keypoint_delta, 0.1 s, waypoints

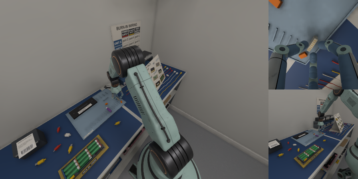R -156 640 550, 0 100 0, 60 -1 80, 24, tips 0 -20 147, 17 10 146, -17 10 146. Base. Camera 680, 0 70 71, 100 0 0

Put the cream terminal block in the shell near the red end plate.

R500510500503500504497500496i500500500m501500500 B500500500
